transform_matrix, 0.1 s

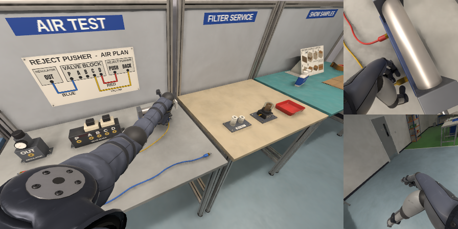R 383 -402 523, 80 -16 -57, -19 -98 0, 96, tips 15 -12 123, 21 106 124, 4 106 125, -13 107 122, -28 104 102. L 667 506 39, 63 -1 -78, 72 -39 58, 15, tips 17 -26 107, 17 -68 108, 7 -44 72, -10 -41 62, -21 -39 57. Base. Head 37 38. Camera 119 52 645, 63 47 -62, 60 -80 0
right matrix: 0.563 -0.192 0.804 0.383 -0.110 -0.981 -0.157 -0.402 0.819 0.000 -0.574 0.523; gripper: 0.096; thumb: 0.015 -0.012 0.123; index: 0.021 0.106 0.124; middle: 0.004 0.106 0.125; ring: -0.013 0.107 0.122; little: -0.028 0.104 0.102
left matrix: 0.311 0.716 0.625 0.667 0.920 -0.392 -0.007 0.506 0.240 0.577 -0.780 0.039; gripper: 0.015; thumb: 0.017 -0.026 0.107; index: 0.017 -0.068 0.108; middle: 0.007 -0.044 0.072; ring: -0.010 -0.041 0.062; little: -0.021 -0.039 0.057
base: 0.000 0.000 0.000
head: 0.647 0.668

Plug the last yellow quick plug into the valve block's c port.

right matrix: 0.563 -0.192 0.804 0.383 -0.111 -0.981 -0.157 -0.401 0.819 -0.001 -0.574 0.523
left matrix: 0.322 0.711 0.625 0.660 0.914 -0.405 -0.011 0.504 0.246 0.575 -0.780 0.046; middle: 0.007 -0.043 0.073; ring: -0.010 -0.041 0.064; little: -0.021 -0.039 0.058
